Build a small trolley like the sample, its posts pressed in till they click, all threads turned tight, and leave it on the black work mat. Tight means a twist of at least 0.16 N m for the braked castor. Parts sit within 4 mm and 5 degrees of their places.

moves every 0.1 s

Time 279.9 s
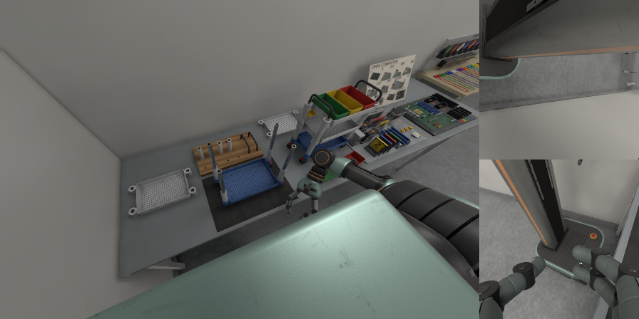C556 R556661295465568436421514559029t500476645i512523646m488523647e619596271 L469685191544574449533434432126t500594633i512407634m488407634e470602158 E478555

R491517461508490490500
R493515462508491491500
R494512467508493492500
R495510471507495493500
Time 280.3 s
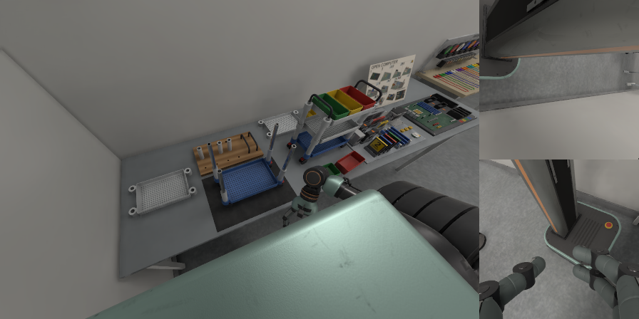C556 R553668280481579441416518551029t500476645i512523646m488523647e615602258 L469685191544574449533434432126t500594633i512407634m488407634e471602158 E478555

R497507478505496495500
R499505484503497496500
R499503491502498498500
hold
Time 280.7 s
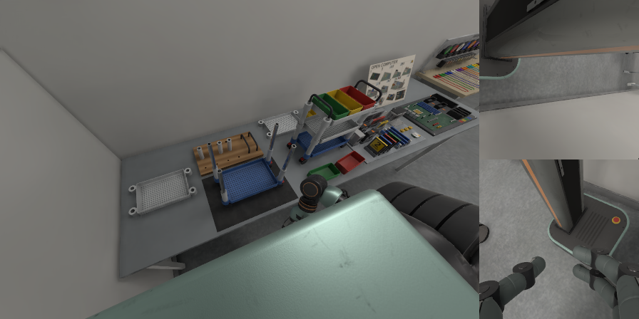C556 R553670275486582444415519549029t500476645i512523646m488523647e612605249 L469685192544574449533434432126t500594633i512407634m488407634e471602158 E478555

hold
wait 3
R500500501 L499501501
L498501501
hold
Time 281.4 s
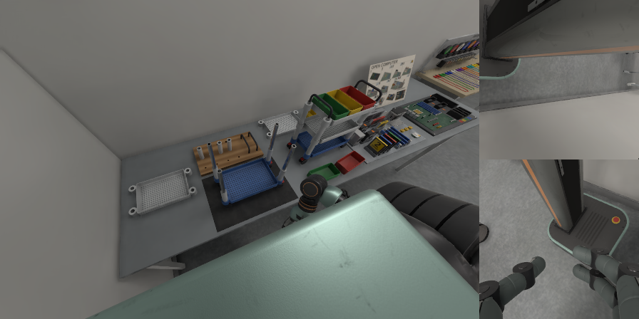C556 R553670275486582444415519549029t500476645i512523646m488523647e612605249 L469685192544574449533434432126t500594633i512407634m488407634e470602158 E478555

hold
hold
B500498500
B502494499
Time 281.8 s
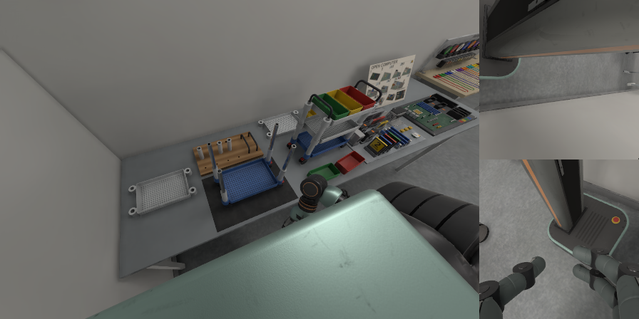C556 R553670275486582444415519549029t500476645i512523646m488523647e612605249 L469685192544574449533434432126t500594633i512407634m488407634e470603158 E478555

B504487497
L501499501 B507479495
L502499502500500500500 B509472494
B511465493
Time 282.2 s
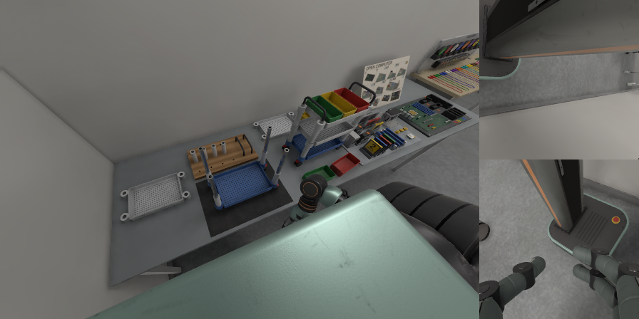C556 R553670275486582444415519549029t500476645i512523646m488523647e611605249 L469685192545574450533434432126t500594633i512407634m488407634e469602157 E478555

B513458491
B515452490
B516448489
L500499501 B517442488
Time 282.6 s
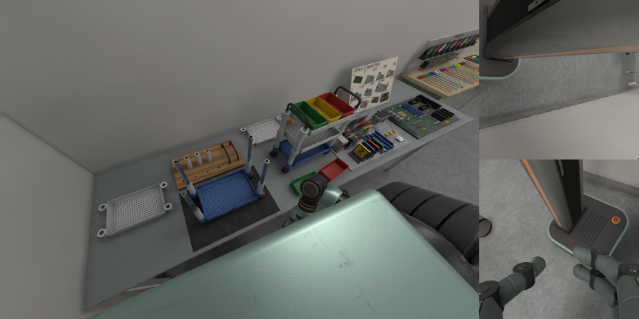C556 R553670275486582444415519549029t500476645i512523646m488523647e610605248 L469685192545574450533434432126t500594633i512407634m488407634e468602156 E478555

B518438487
B520435486
B521432485
B522429484
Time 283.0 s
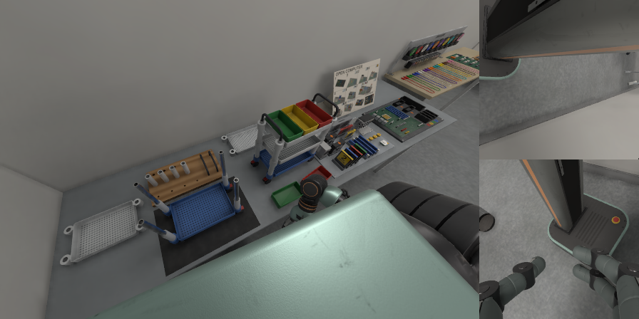C556 R553670275486582444415519549029t500476645i512523646m488523647e609605248 L469685192544574450533434432126t500594633i512407634m488407634e468602156 E478555

B522427484
B522426485
B522428485
B522428485
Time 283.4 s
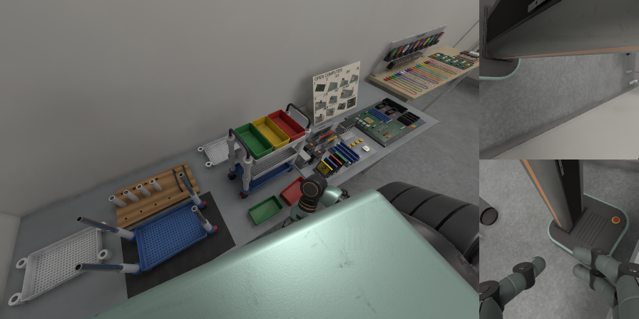C556 R553670275486582444415519549029t500476645i512523646m488523647e609605247 L468685192544574449533434432126t500594633i512407634m488407634e467602155 E478555

B521430485
B521430485
B520433486
B519437487
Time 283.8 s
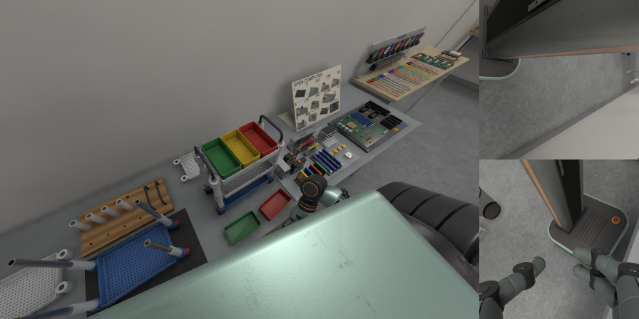C556 R553670275486582444415519549029t500476645i512523646m488523647e609605247 L469685192544574449533434432126t500594633i512407634m488407634e467602156 E478555

B517443488
B516447488
B515453489
B513458491
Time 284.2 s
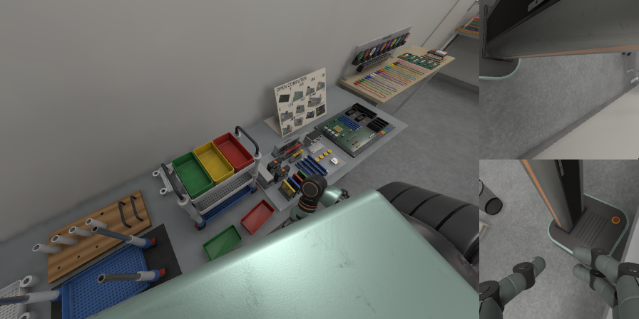C556 R553670275486582444415519549029t500476645i512523646m488523647e610605248 L468685192544574450533434432126t500594633i512407634m488407634e468602156 E478555

B511464493
B509471494
B507477495
B505485496
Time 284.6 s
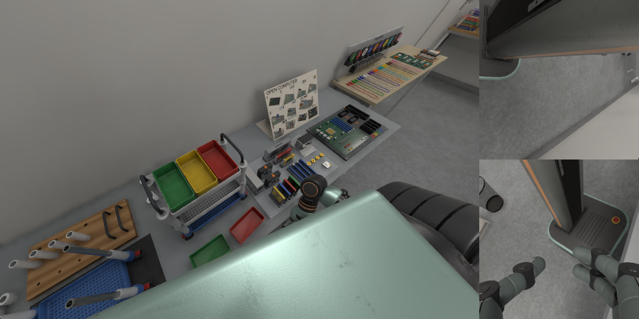C556 R553670275486582444415519549029t500476645i512523646m488523647e611605248 L468685191544574449533434432126t500594633i512407634m488407634e468602157 E478555

B502492498
hold
hold
hold
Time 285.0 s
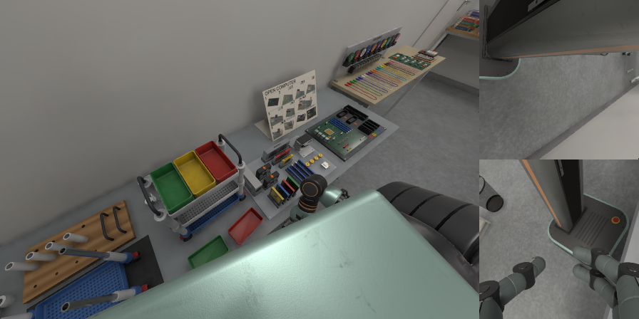C556 R553670275486582444415519549029t500476645i512523646m488523647e612605249 L469685192544574450533434432126t500594633i512407634m488407634e470602158 E478555

hold
hold
L498493506502499502500
L495486511504497504500
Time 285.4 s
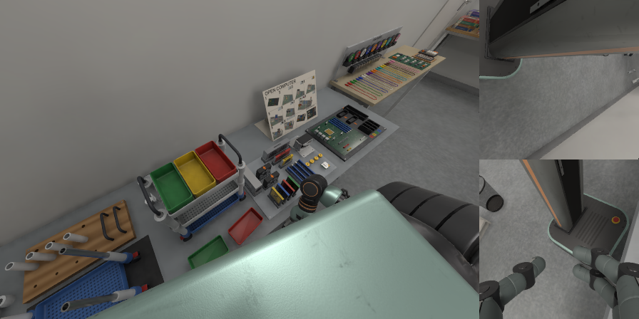C556 R553670275486582444415519549029t500476645i512523646m488523647e612605249 L468683193544576451535436431126t500594633i512407634m488407634e470602158 E478555

L491479518507496506500
L489477523508495507500
L485480530509495508500
L481485535509495508500
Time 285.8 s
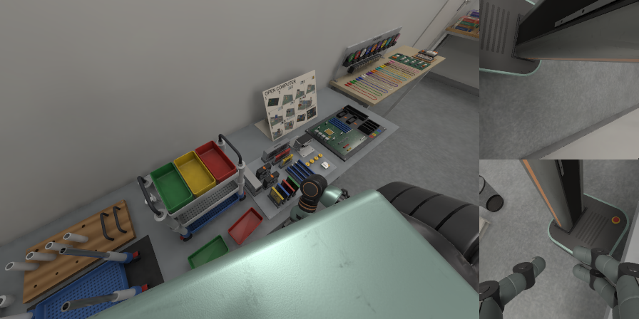C556 R553670275486582444415519549029t500476645i512523646m488523647e612605249 L463675204538585464546448427126t500594633i512407634m488407634e472600157 E478555

L478488540509495508500
L477491541508495508500
L476495540507496509500
L476499539507496509500
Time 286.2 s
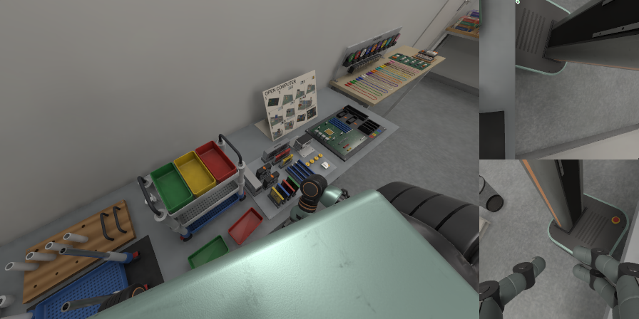C556 R553670275486582444415519549029t500476645i512523646m488523647e612605249 L454673221529593476556463426126t500594633i512407634m488407634e470607162 E478555

L475500540507496509500
L475500538507496509500
L472498538507496510500
L472496536506496510500
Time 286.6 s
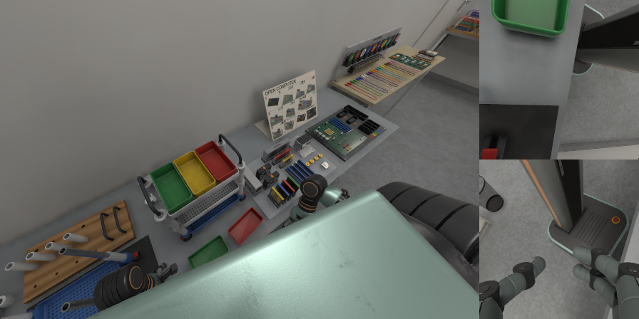C556 R553670275486582444415519549029t500476645i512523646m488523647e612605249 L443672237518597486564478426126t500594633i512407634m488407634e466616171 E478555

L471494536506496511500
L471493536506496511500
L470491534506496511500
L468488531506496512500
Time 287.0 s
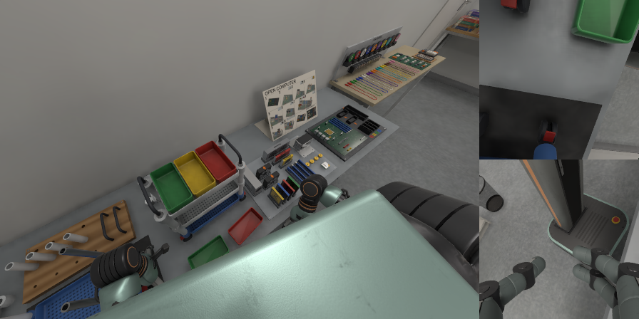C556 R553670275486582444415519549029t500476645i512523646m488523647e612605249 L430669251503600495570494429126t500594633i512407634m488407634e461623182 E478555

L467486529506496512500
L467485529505496512500
L468484528505496512500
L468483529505495512500
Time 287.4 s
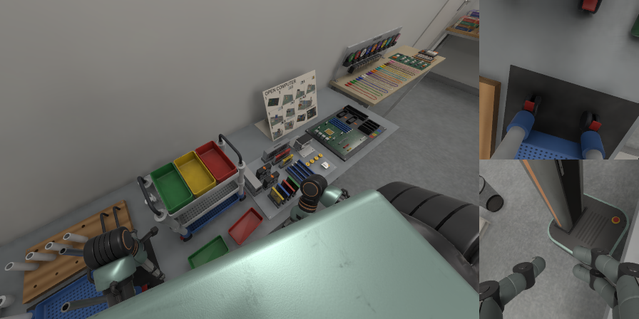C556 R553670275486582444415519549029t500476645i512523646m488523647e612605249 L417663263486599502574511434126t500594633i512407634m488407634e456628192 E478555

L469482528505495512500
L469481529505496511500
L471481530504497510500
L472480531504497509500
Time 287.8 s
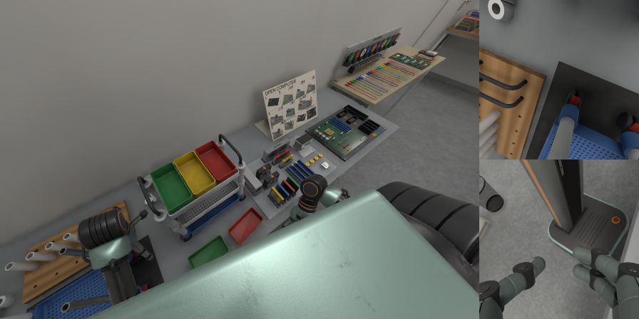C556 R553670275486582444415519549029t500476645i512523646m488523647e612605249 L404655276471596506575526439126t500594633i512407634m488407634e450631204 E478555

L474479533504497509500
L476479533504498508500
L478479534505499506500
L480478535505500505500
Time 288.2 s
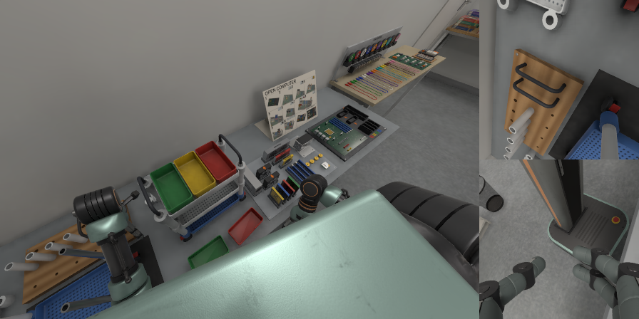C556 R553670275486582444415519549029t500476645i512523646m488523647e612605249 L394647290462592511573537443126t500594633i512407634m488407634e445632218 E478555

L485479538506501502500
L492481541505503500500
L498484542505505497500
L502486542504506495500
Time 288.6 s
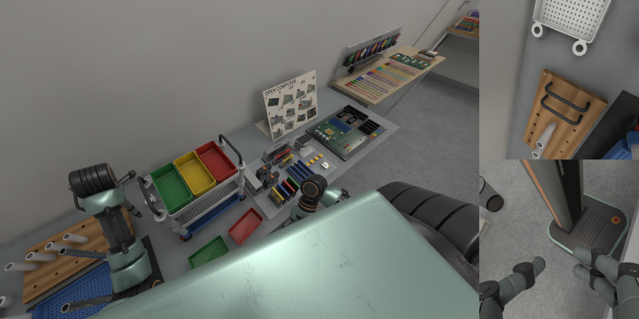C556 R553670275486582444415519549029t500476645i512523646m488523647e612605249 L392640308464591519571540442126t500594633i512407634m488407634e440630233 E478555

L505490544504507492500
L508495543503508489500
L511501542501509486500
L514507539499510483500
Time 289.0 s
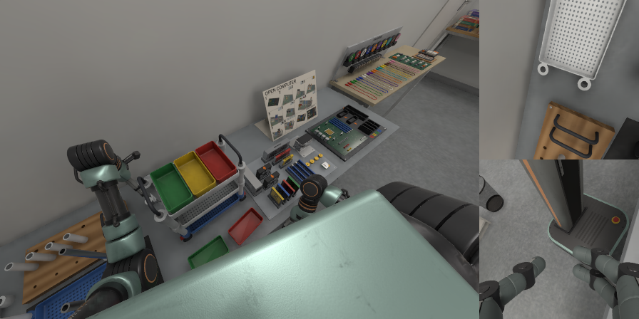C556 R553670275486582444415519549029t500476645i512523646m488523647e612605249 L396639326482595524570529435126t500594633i512407634m488407634e433624247 E478555

L517514533499510481500
L520521527499510480500
L521527522500510481500
L520532520501509482500
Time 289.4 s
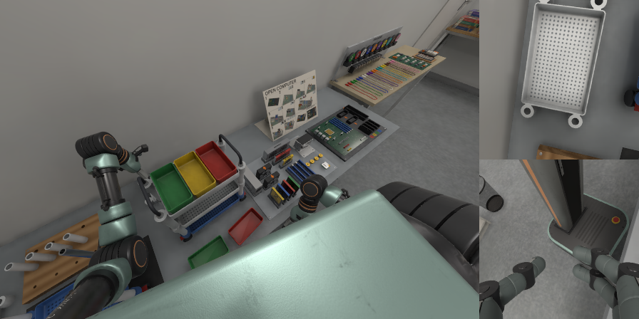C556 R553670275486582444415519549029t500476645i512523646m488523647e613605249 L404647336508597522566512426126t500594633i512407634m488407634e426619254 E478555

L518536520502508484500
L515536520504507485500
L511534519505505488500
L507530517505504490500
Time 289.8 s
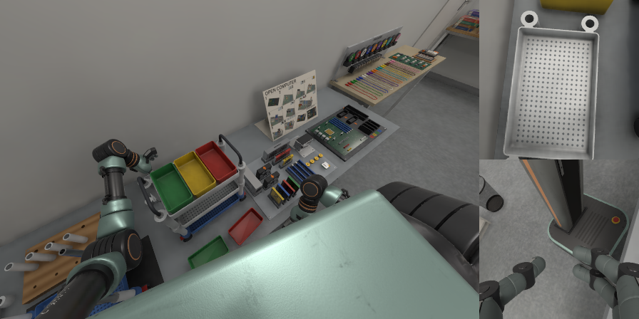C556 R553670275486582444415519549029t500476645i512523646m488523647e613605249 L411663346532591524559501419126t500594633i512407634m488407634e423616258 E478555

L505524514504503493500
L503516509503502495500
L502508505
L501503501
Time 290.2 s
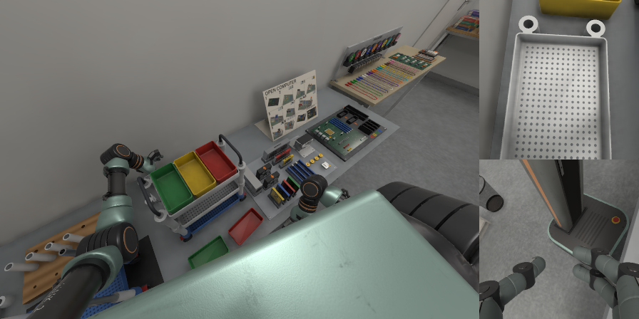C556 R553670274486582444415519549029t500476645i512523646m488523647e613605249 L412669350539589526557499418126t500594633i512407634m488407634e421612261 E478555

hold
hold
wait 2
L500499498
L500498498
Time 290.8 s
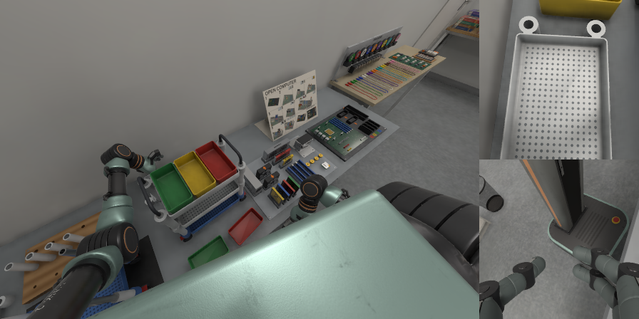C556 R553670275486582444415519549029t500476645i512523646m488523647e613605249 L413669350538589526557500418126t500594633i512407634m488407634e421613261 E478555

hold
hold
hold
L500507498
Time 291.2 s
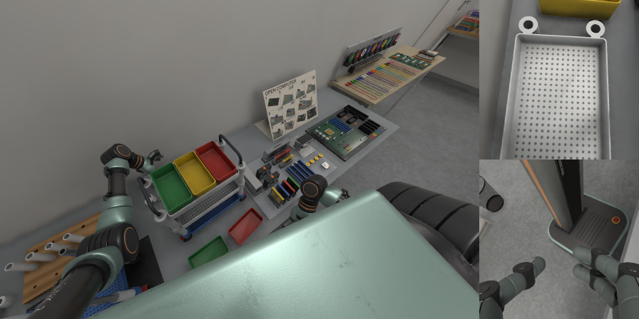C556 R553670275486582444415519549029t500476645i512523646m488523647e613605249 L413669350538589526557500418126t500594633i512407634m488407634e421613261 E478555

L500515498
L500522498
L499524499501500500500
L500522499
